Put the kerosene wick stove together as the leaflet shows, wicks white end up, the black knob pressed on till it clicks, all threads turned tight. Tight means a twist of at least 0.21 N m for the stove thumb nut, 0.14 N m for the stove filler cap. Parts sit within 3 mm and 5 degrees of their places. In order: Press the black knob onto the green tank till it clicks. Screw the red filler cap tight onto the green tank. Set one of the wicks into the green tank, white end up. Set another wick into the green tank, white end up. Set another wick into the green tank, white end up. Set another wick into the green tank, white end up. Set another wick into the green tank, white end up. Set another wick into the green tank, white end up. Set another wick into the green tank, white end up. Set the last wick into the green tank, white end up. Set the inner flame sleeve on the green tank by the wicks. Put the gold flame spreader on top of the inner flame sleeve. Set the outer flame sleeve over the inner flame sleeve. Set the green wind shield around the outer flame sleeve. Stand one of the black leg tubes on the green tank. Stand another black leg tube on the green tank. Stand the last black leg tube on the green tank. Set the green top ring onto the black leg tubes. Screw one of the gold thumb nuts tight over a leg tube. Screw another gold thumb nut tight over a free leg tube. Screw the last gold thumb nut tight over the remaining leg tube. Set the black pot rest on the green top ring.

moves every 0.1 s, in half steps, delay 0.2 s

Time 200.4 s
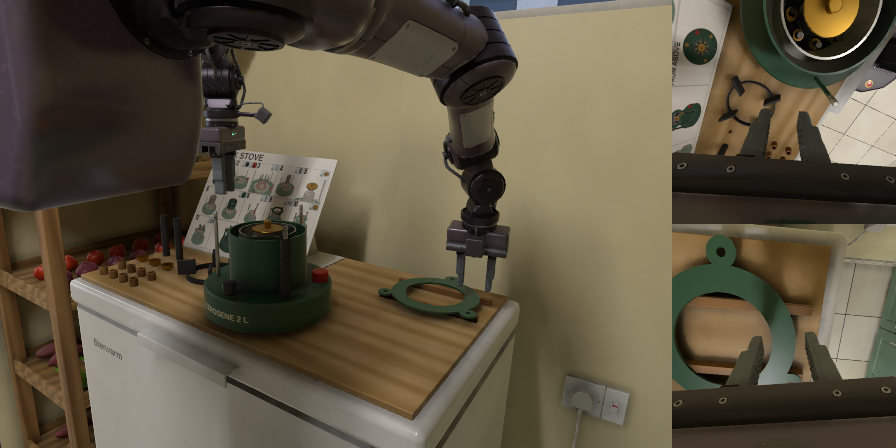C515 R573588465507599515591500459043e540486392 L446545479500600500475500403027e378446460

L430518578e481528506
L432520577e488532507
L432522577e495532509
L431526575e500538511
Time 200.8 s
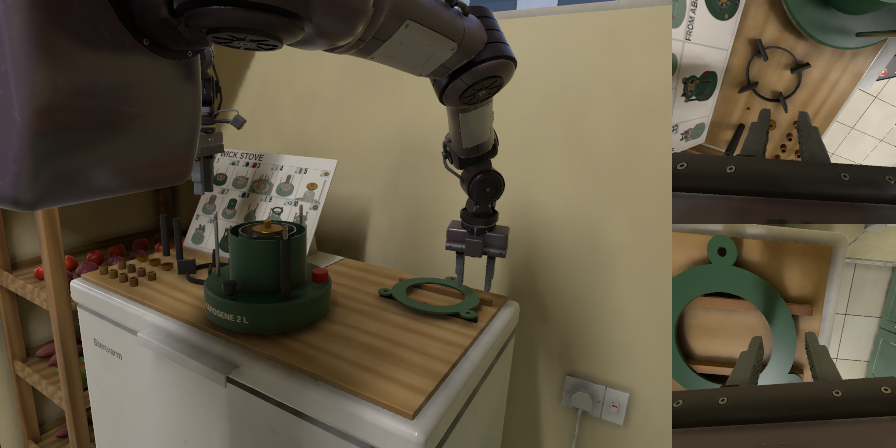C515 R573588465507599515591500459043e540486392 L428550499500600500475500403027e369453461

L432530572
L434534572
L440540565e529542514
L451546554e532556515
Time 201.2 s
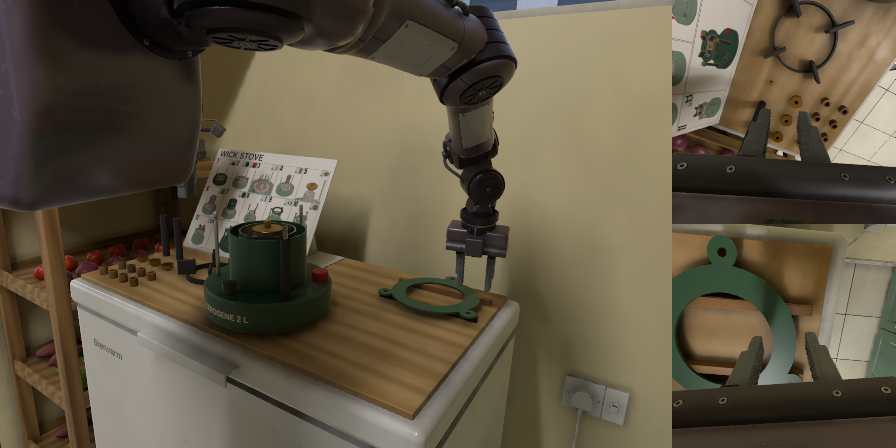C515 R573588465507599515591500459043e540486392 L413556517500600499475500403027e367460463

L471544531e530550512
L488536509e520538507
L499518498e515518505
L500504496e514510503
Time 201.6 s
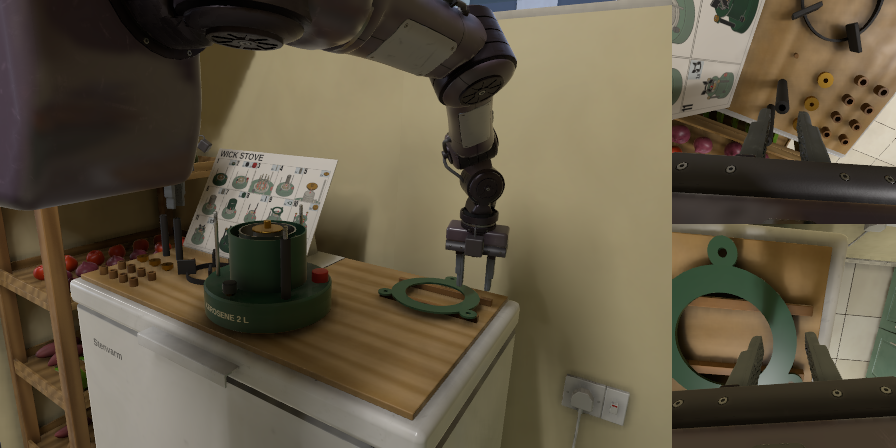C515 R573588465507599515591500459043e540486392 L402566529500600499475499403027e371469465

Le516508502
hold
hold
hold
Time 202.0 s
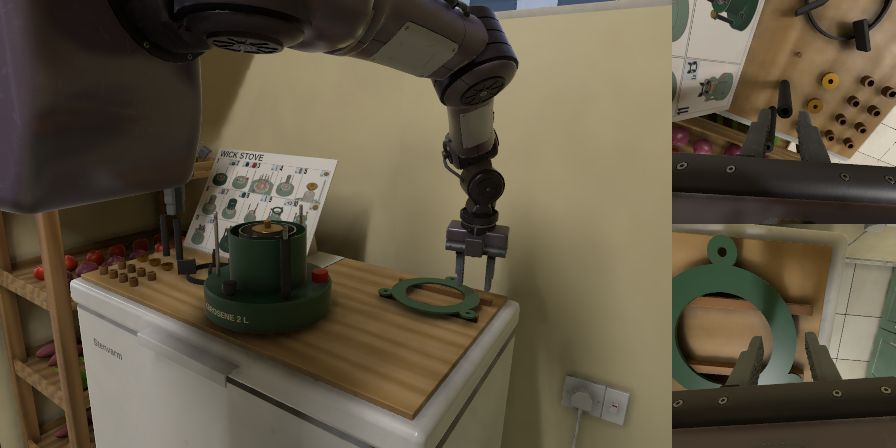C515 R573588465507599515591500459043e540486391 L402569529500600500475500403027e371472465

hold
R498496494 L501496493
R497496493
L501496493
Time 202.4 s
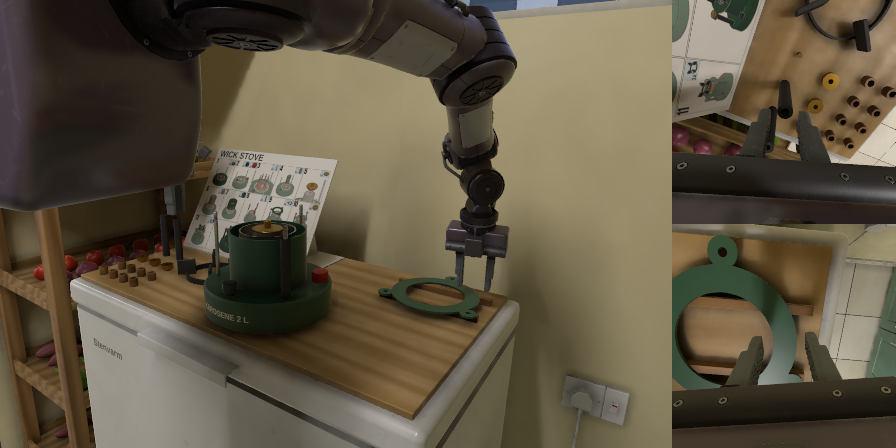C515 R573588465507599515591500459043e540486392 L402569529500600500475500403027e372472465

hold
L499498496
hold
L499506496500498500500
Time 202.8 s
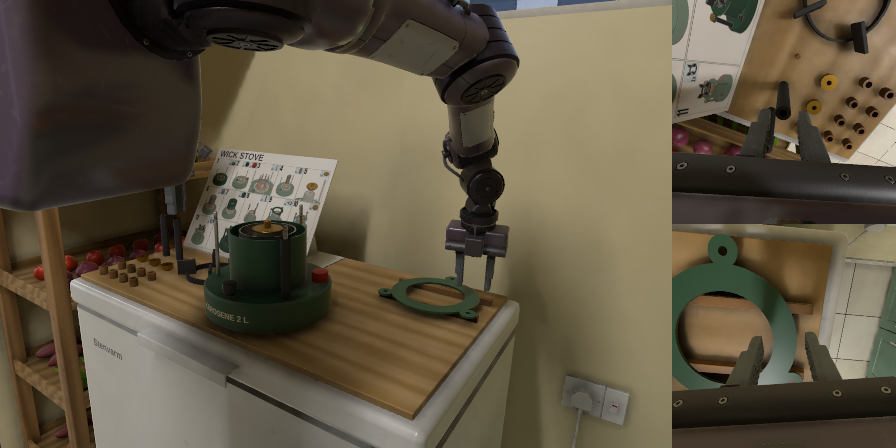C515 R573588465507599515591500459043e540486391 L403568529500600500475500403027e371471465

L499518496
L499528496
L500532496
L501530497
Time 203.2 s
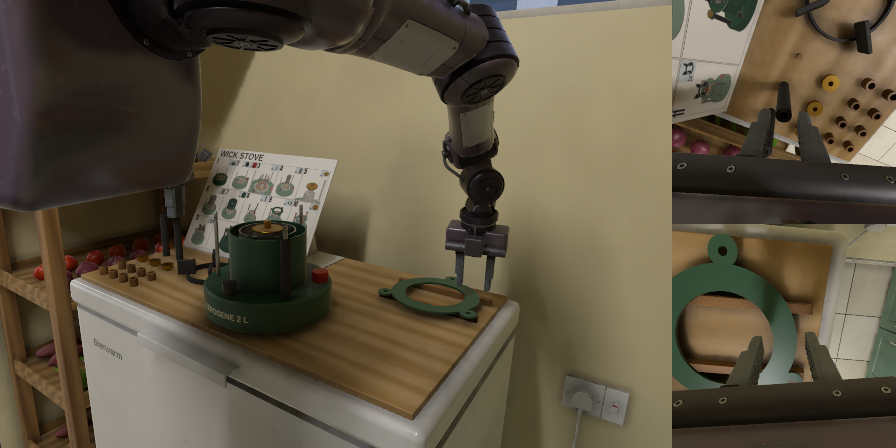C515 R573588465507599515591500459043e540486391 L402571529500600500476500403027e372473465

L499526496
R498498494 L499518496
hold
hold
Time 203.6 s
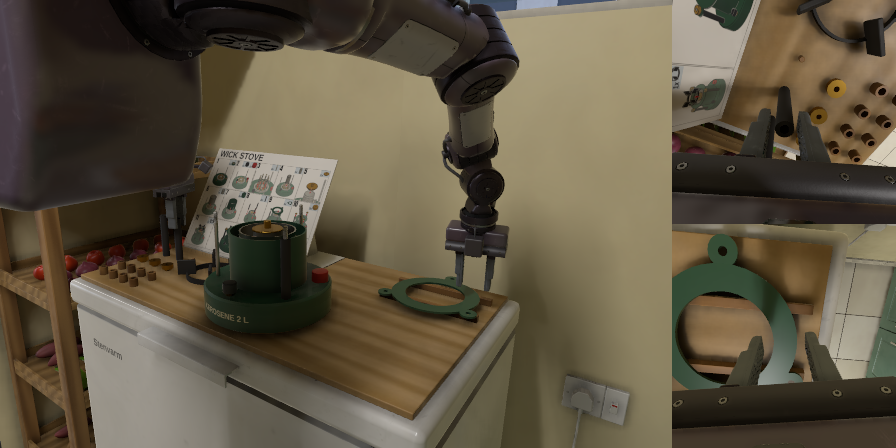C515 R573588465507599515591500459043e540486391 L402578529500600500476500403027e374477466

hold
L500498496500500500483
hold
hold
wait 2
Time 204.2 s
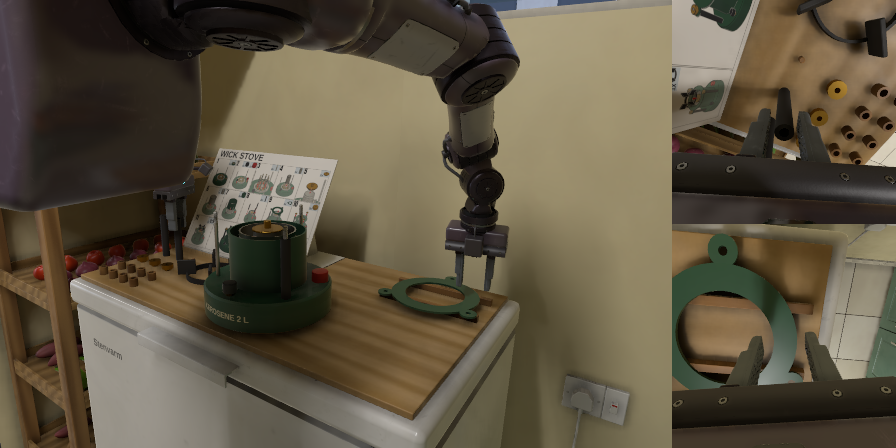C515 R572588465507599515591500459043e540486391 L402579529500600500476500403027e374478466

hold
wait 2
L499496496
L499490496
L499472496
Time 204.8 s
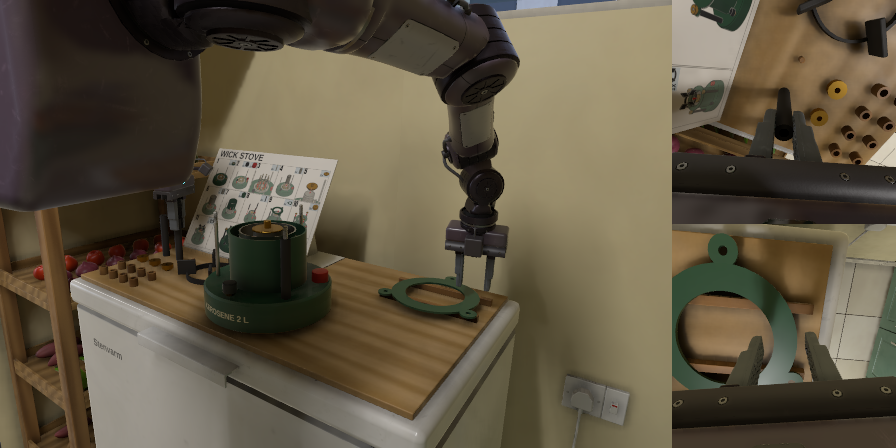C515 R572588465507599515591500459043e540486391 L402579529500600500476500403016e374478466

L501452493
L513440489500498500500
L527434481500496500500
L548434468500492500500e513462499
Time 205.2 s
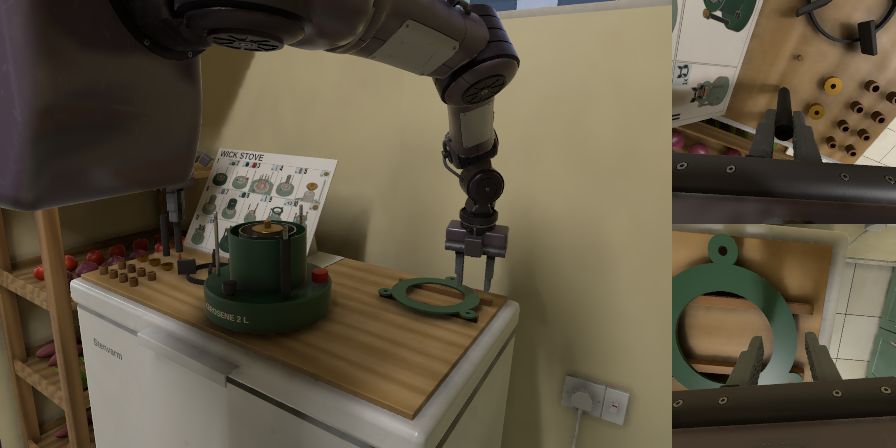C515 R572588465507599515591500459043e540486391 L403572529500600500476500403016e372475465

L565434459498490501500e517468500
L576438453500488500500e524474501
L578442452500488500500e529478502
L580446453500488500500e541470501
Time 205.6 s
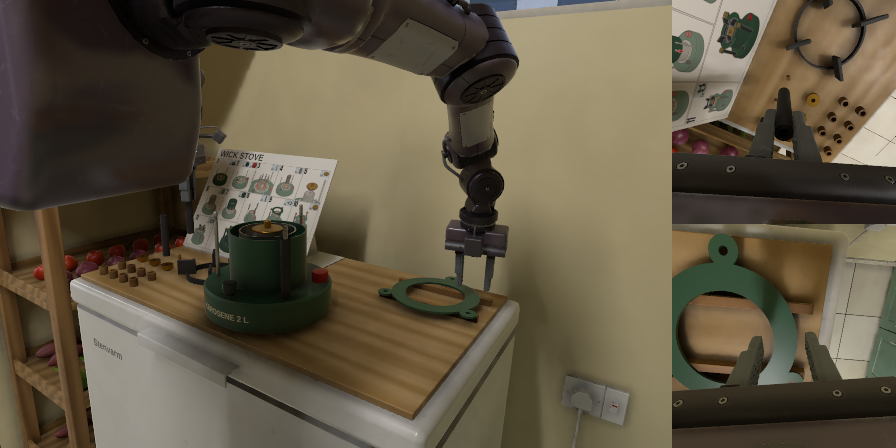C515 R572588465507599515591500459043e540486391 L415557522500600500482500402016e371467465

L580448451498488501500e551464499
L581450450498488501500e557464497
L583452450500488500500e560460493
L583456450500488500500e560462489
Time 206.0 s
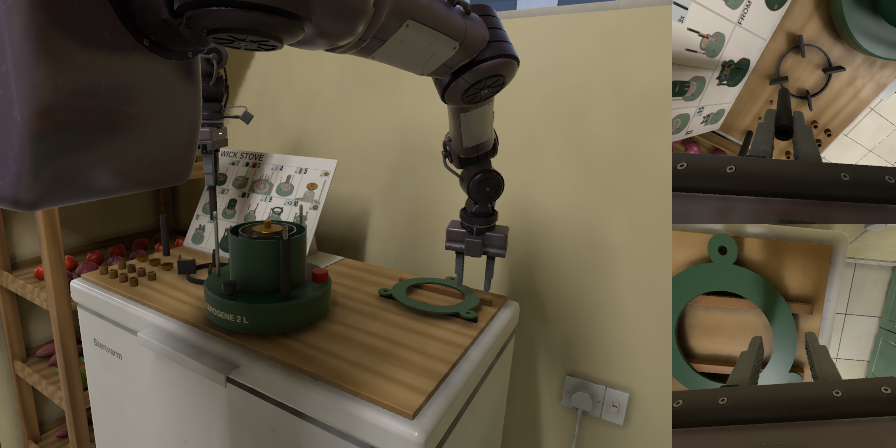C515 R572588465507599515591500459043e540486391 L432546512500600500492500400016e377459464

L581456450500488500500e566466487
L583458450500488500500e569472485
L583458450500486500500e572472480
L583462450499486498500e575474477
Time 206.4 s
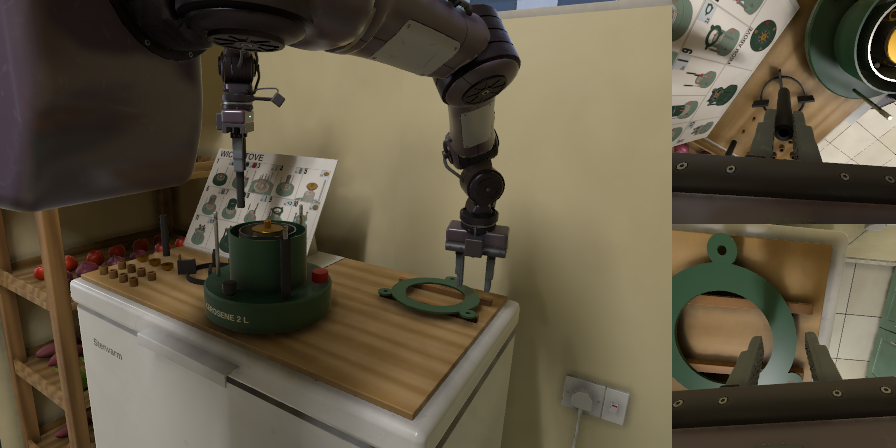C515 R573588465507599515591500459043e540486391 L451536502499600500501500400016e388450462

L583464450499488498500e576482474
L585466449500488500500e580484468
L581472450500486500500e582492467
L567484458502488499500e567504473
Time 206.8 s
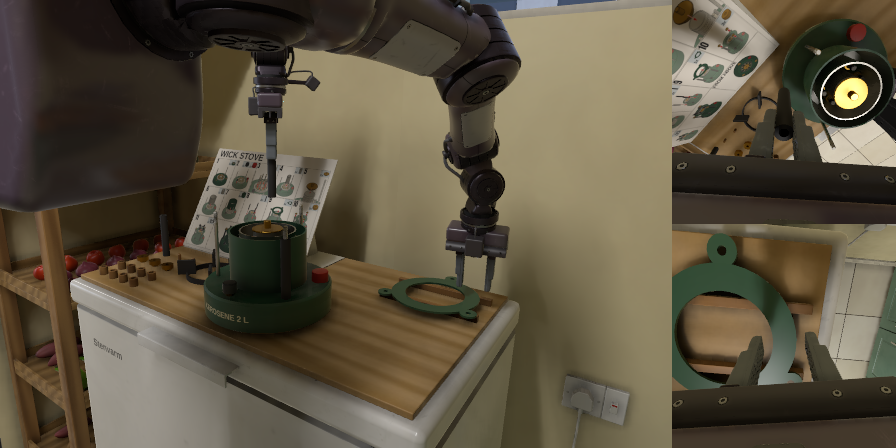C515 R573588465507599515591500459043e540486391 L471528491500600500511500401016e403444457

L548500468499492498500e551514482
L524516484
L505524496
L496516500
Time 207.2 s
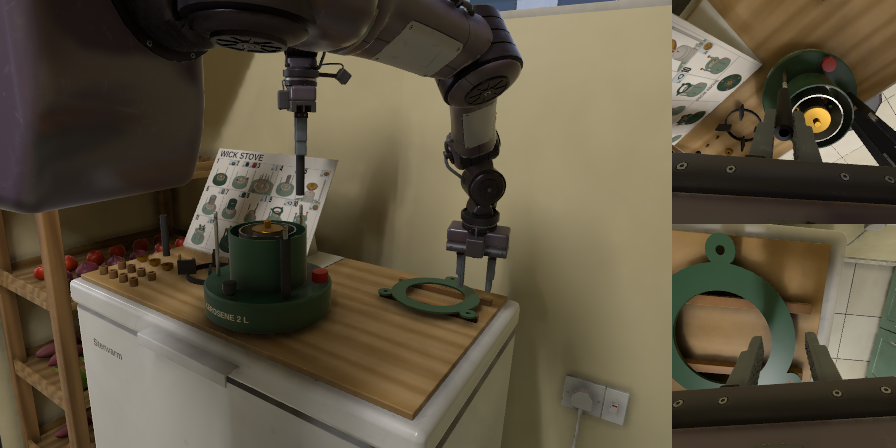C515 R573588465507599515591500459043e540486391 L484526483499600500519500402016e416443451

hold
hold
L496498495
hold
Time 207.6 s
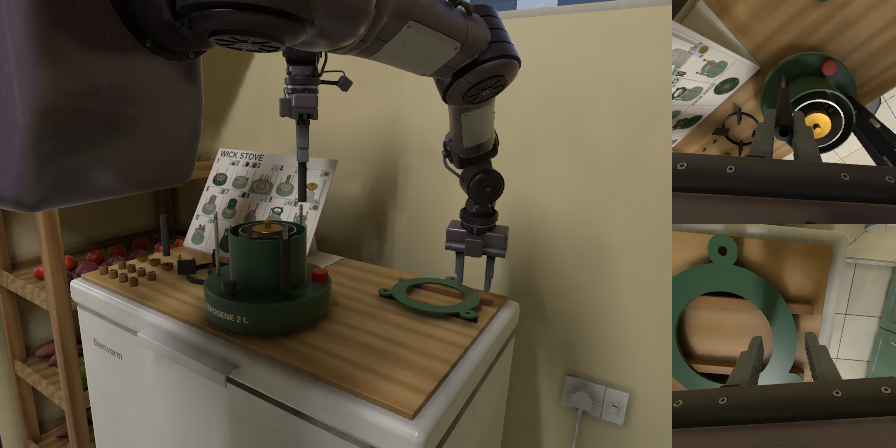C515 R573588465507599515591500459043e540486391 L485529483500600499519499402016e417445452

hold
L493502499502500499500
L491504499
L492502497
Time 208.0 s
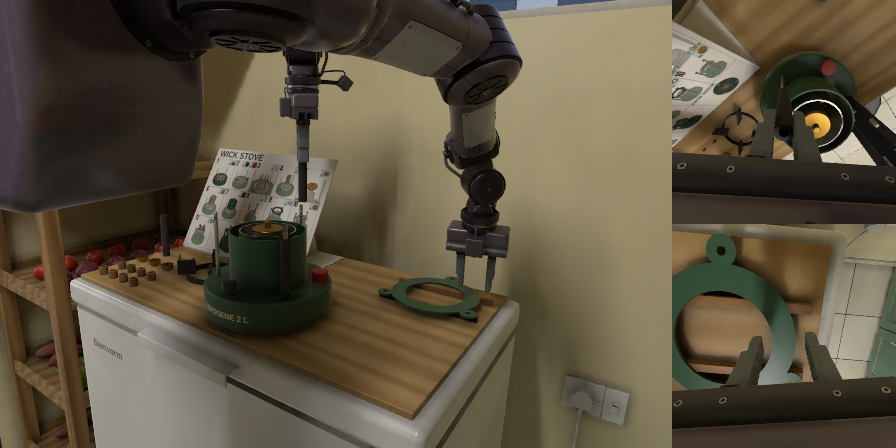C515 R573588465507599515591500459043e540486391 L485529483500600500519500402016e417445452

L494502496
L494506496
L495510498
L496510500
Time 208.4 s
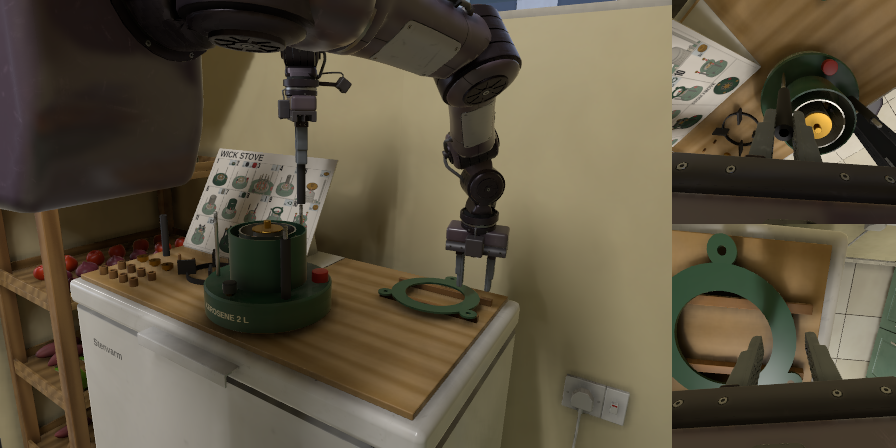C515 R573588465507599515591500459043e540486391 L485530483500600500519500402016e416445452

L495510498
hold
L497500497
hold
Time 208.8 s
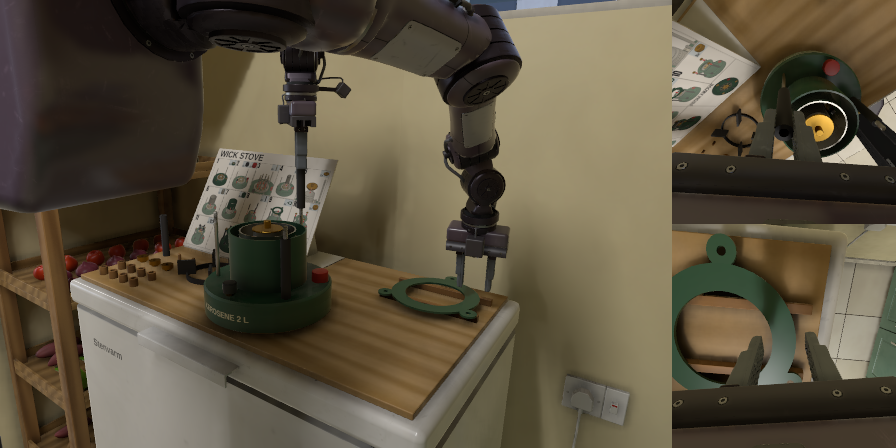C515 R573588465507599515591500459043e540486391 L484533483500600500519500402016e416446453

hold
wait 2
L493500499
L491500499
L494500500
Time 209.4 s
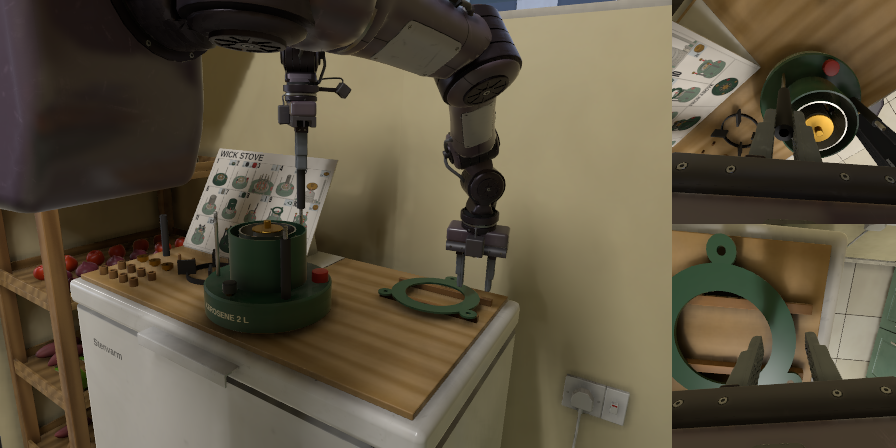C515 R573588465507599515591500459043e540486391 L484532483500600500519500402016e416446453

L496500500501500502500
L495498498
hold
L495506498
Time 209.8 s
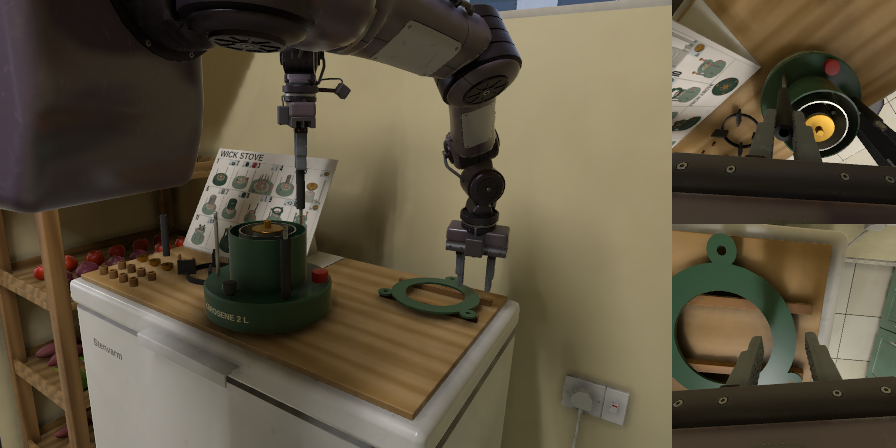C515 R573588465507599515591500459043e540486391 L484533483500600500519500402016e415446453

L493528499
L493550499
L496564500
L496572500
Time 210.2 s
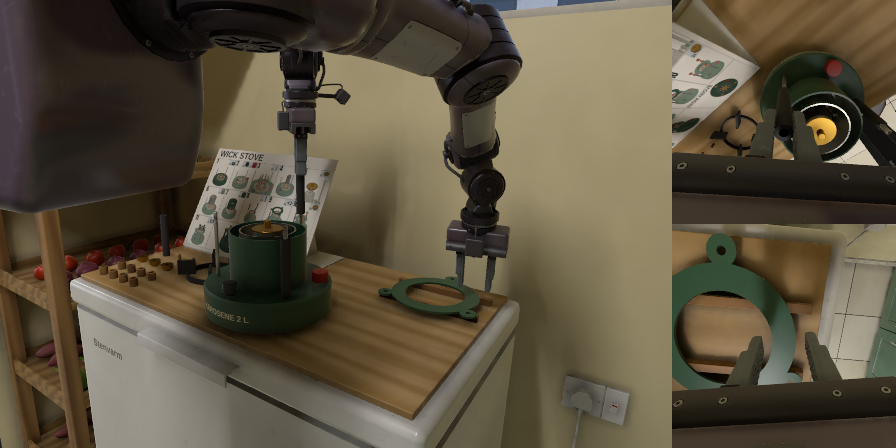C515 R573588465507599515591500459043e540486391 L484535483500600501519501402016e415448454

L495574498
L493572499
L493564499e518538502
L493552499e518528497
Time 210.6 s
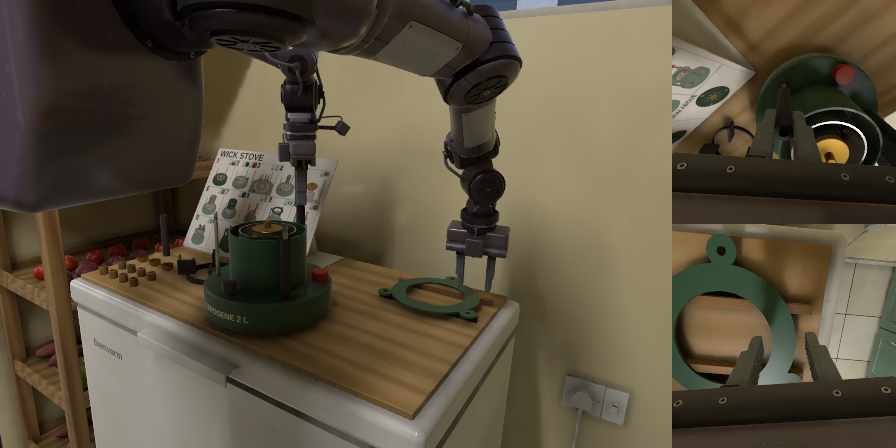C515 R573588465507599515591500459043e540486391 L484551483500600500519500402016e417457456

L493534499
L493518499
hold
hold
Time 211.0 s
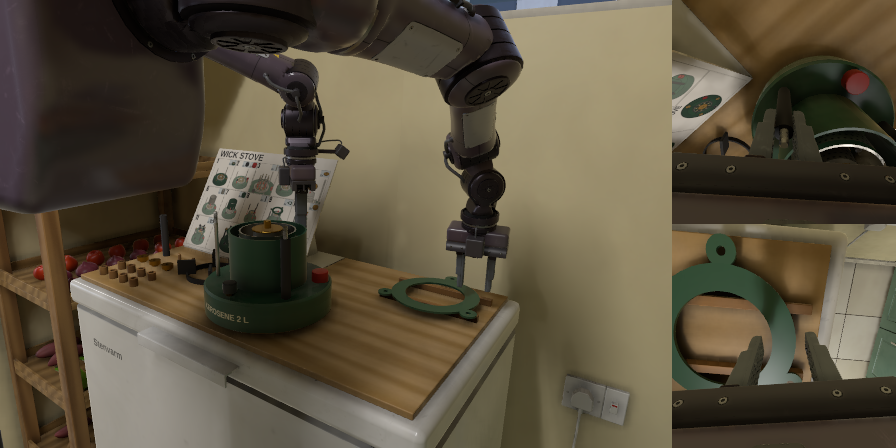C515 R573588465507599515591500459043e541486391 L484563483500600501519501402016e419462457

hold
L493500499500500500513
hold
hold
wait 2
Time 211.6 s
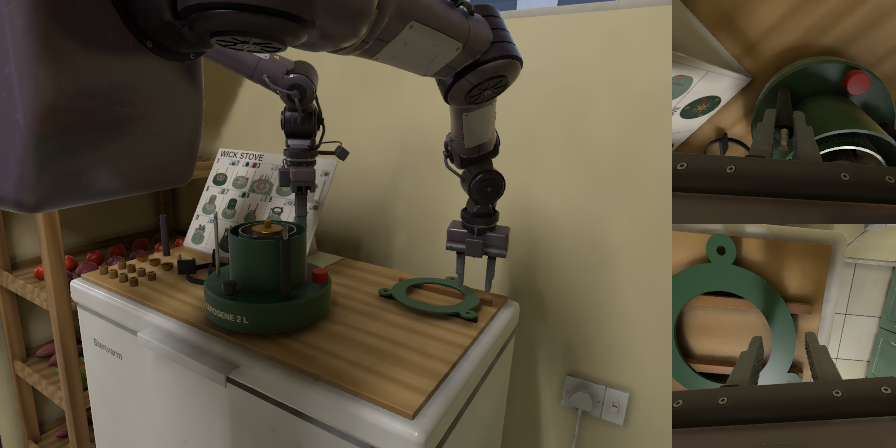C515 R573588465507599515591500459043e540486391 L484564483500600501519501402016e419463457

L497496499
hold
L499490496
L497472497
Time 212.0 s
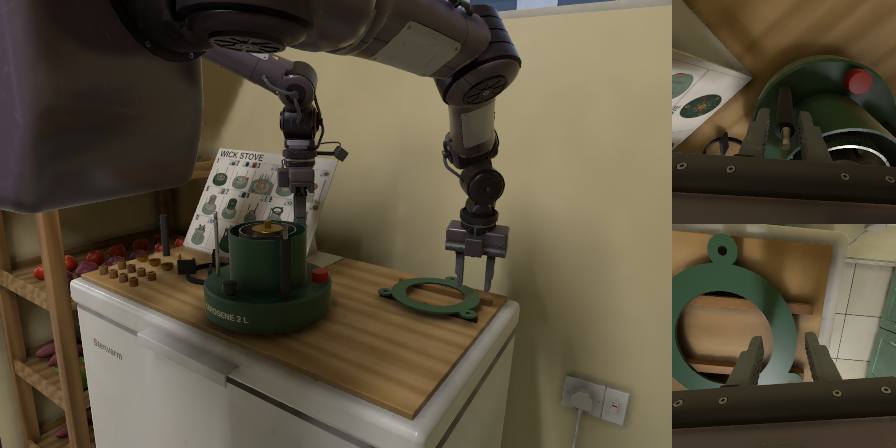C515 R573588465507599515591500459043e540486391 L484564483500600500519501402029e419463457

L495452498
L495434498
L494428500
L480438508500502500500
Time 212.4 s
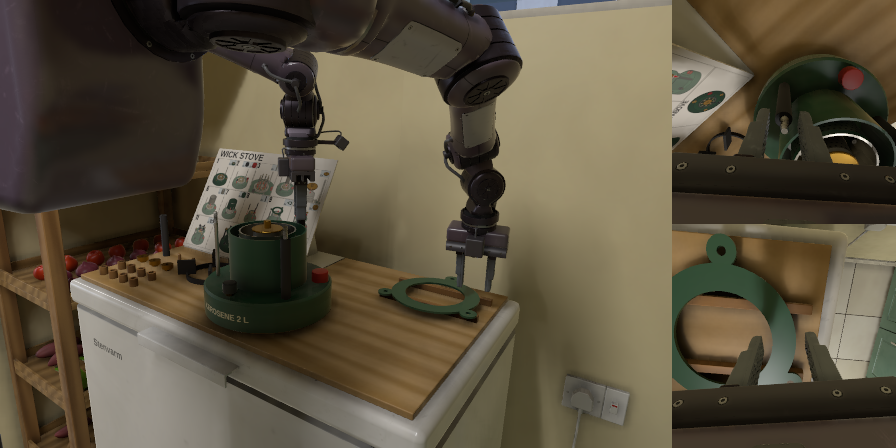C515 R573588465507599515591500459043e540486391 L484556483500600501519501402029e418460457

L460456518500504500500
L434472535500508500500
L413484547500512500500e445480513
L402492552500512500500e441484513
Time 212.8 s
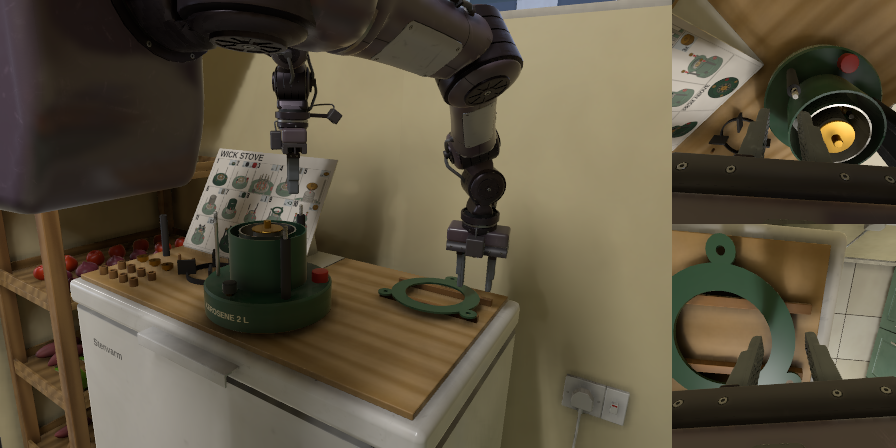C515 R573588465507599515591500459043e540486391 L478544486500600501516501401029e413452457

L402500550498512501500e442494512
L404506551500512500500e445508513
L407506552500512500500e445516513
L406510550500512500500e451518511
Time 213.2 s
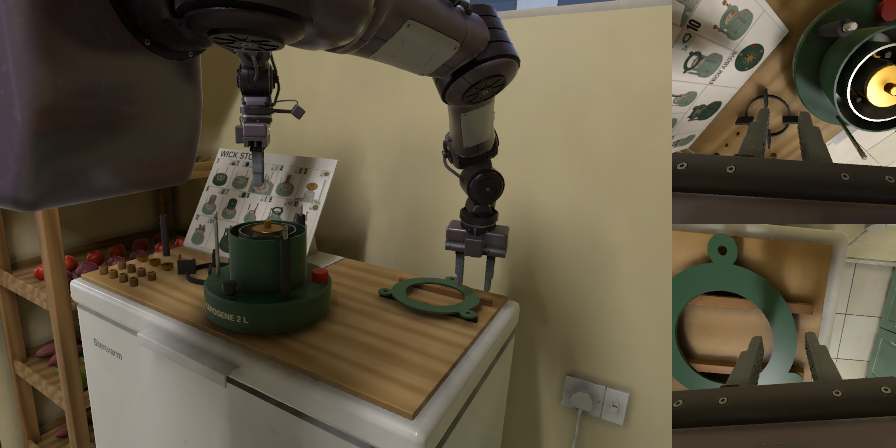C515 R572588465507599515591500459043e540486391 L458544498500600500507500400029e398449460

L404512551500512500500e452524510
L404514551501512502500
L406518550501512502500e466526507
L408520550500512500500e471532507
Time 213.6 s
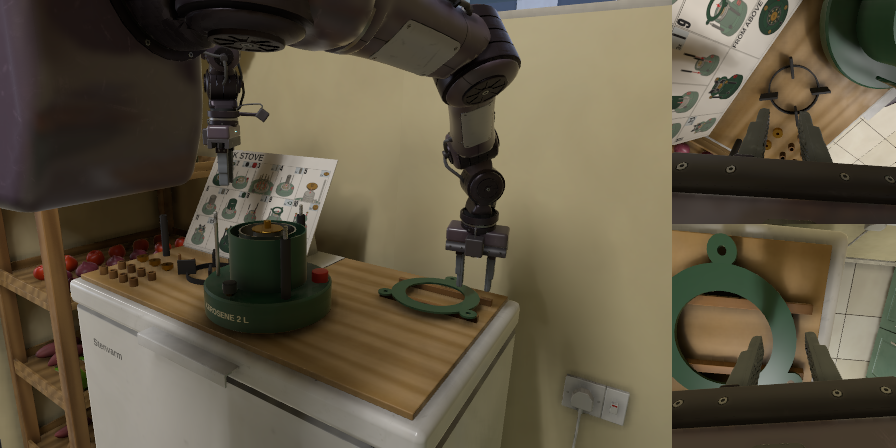C515 R573588465507599515591500459043e540486391 L440546509500600500499500400029e384452462

L408520550500512500500
L408524550500512500500e483532505
L410526549502512499500e488536507
L409532547503512501500e499540509
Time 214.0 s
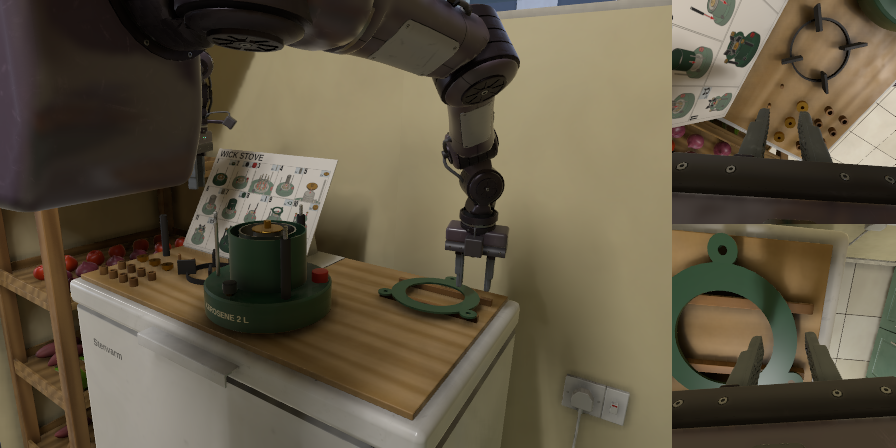C515 R572588465507599515591500459043e540486391 L417551522500600500488500401029e375457463

L415534545501512502500e513544510
L424542541501512502500e524554512
L436548534502510499500e528560510
L462546517e528556506
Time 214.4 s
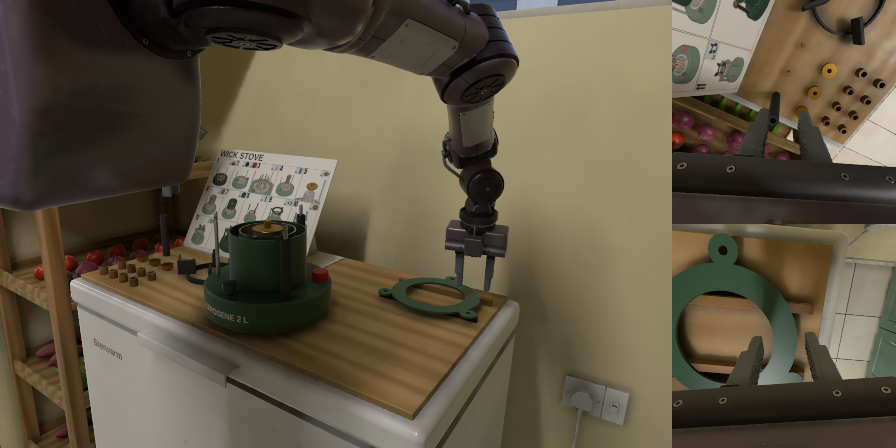C515 R572588465507599515591500459043e540486391 L397559533500600500479500402029e372465464

L484538504e526542505
L498522494501500502500e522524502
hold
hold
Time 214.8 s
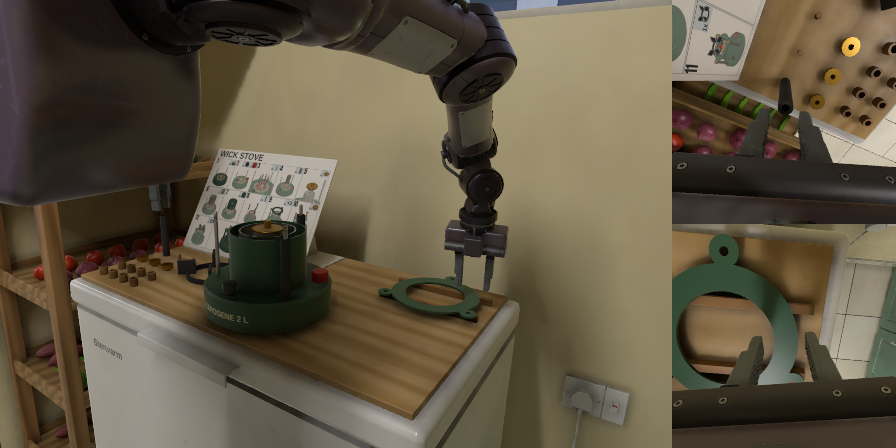C515 R572588465507599515591500459043e540486391 L389569537500600500476500403029e375475466

hold
hold
hold
hold
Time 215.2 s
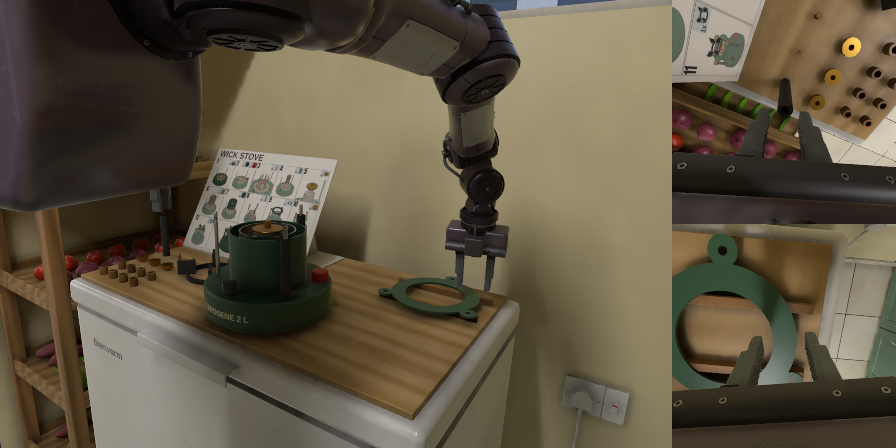C515 R572588465507599515591500459043e540486391 L390569537500600500476500403029e375475466

L503496492
L503496490
hold
hold
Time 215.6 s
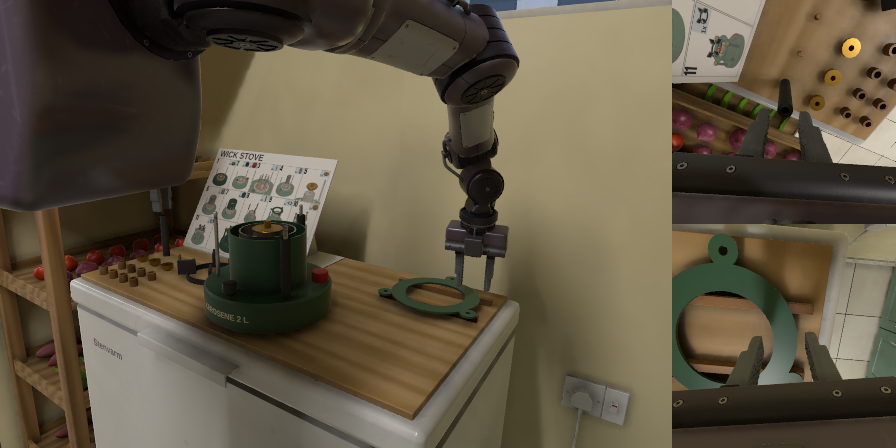C515 R572588465507599515591500459043e540486391 L390569537500600500476500403029e375475466

hold
L501512493
L503526492
L503530492
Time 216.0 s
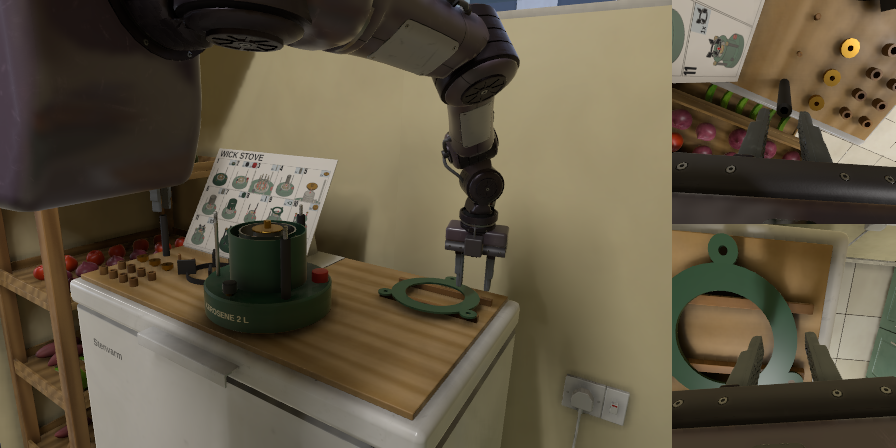C515 R572588465507599515591500459043e540486391 L390569537500600501476501403029e374475466

L502530495499500498500
L500528494
L499522492
L500510494
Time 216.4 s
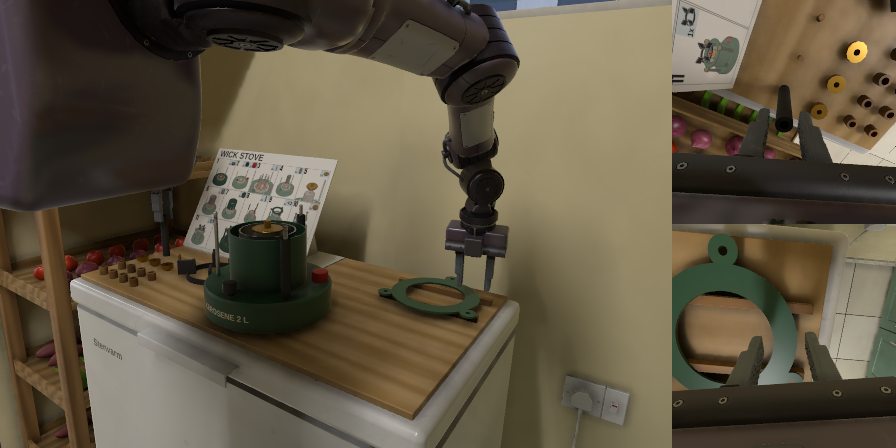C515 R572588465507599515591500459043e540486391 L391576537500600500476500403029e377479466

L500502494
hold
hold
hold
hold
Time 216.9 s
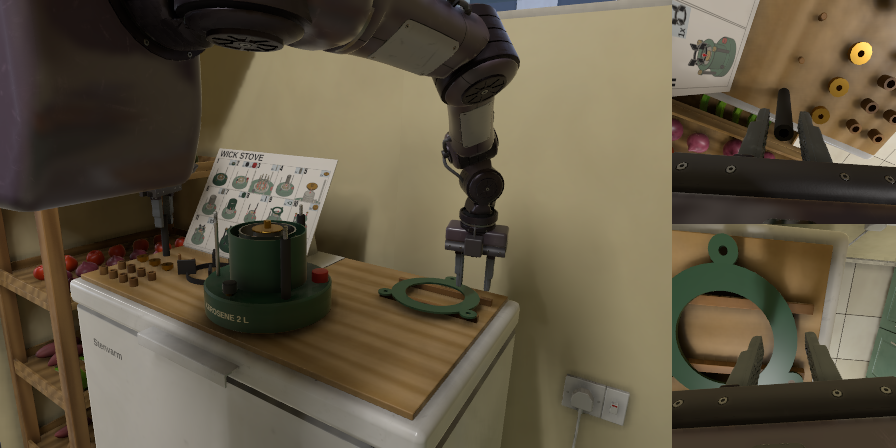C515 R572588465507599515591500459043e540486391 L391579537501600500476500403029e378482466

hold
L499496492
hold
L500496494
hold
L500498494500502500481
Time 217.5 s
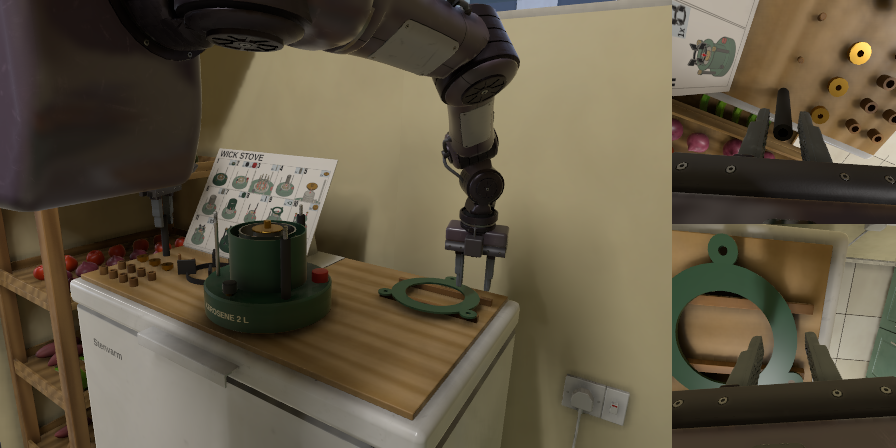C515 R572588465507599515591500459043e540486391 L391579537501600500476500403029e377481466

hold
hold
hold
hold
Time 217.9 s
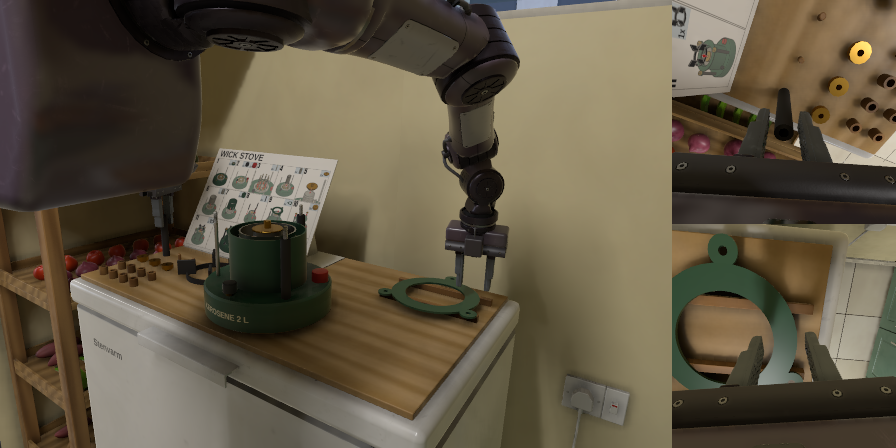C515 R572588465507599515591500459043e540486391 L391579537501600500475500403029e378482466

hold
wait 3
L499496492
L499490492
L500472494
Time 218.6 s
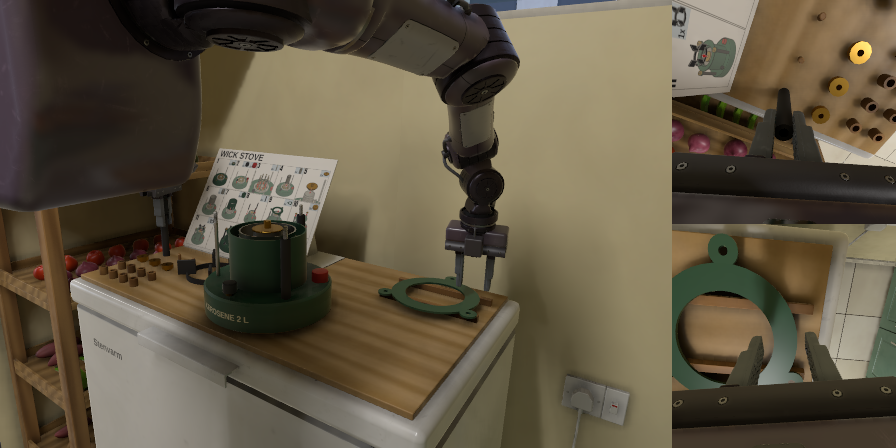C515 R572588465507599515591500459043e540486391 L391579537501600500475500403016e378482466

L501454491
L508442482
L516436470
L530432451
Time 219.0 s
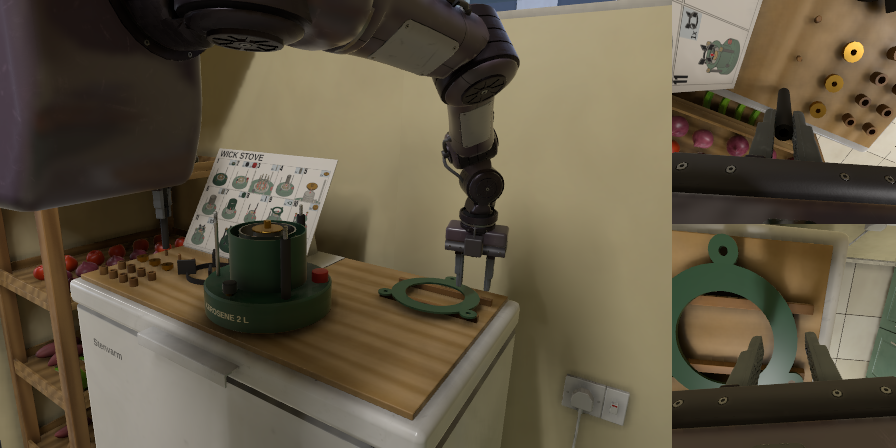C515 R572588465507599515591500459043e540486391 L391572536501600500475500403016e375478466

L541432436
L547436430e471460488
L552442425
L554446425e490468491
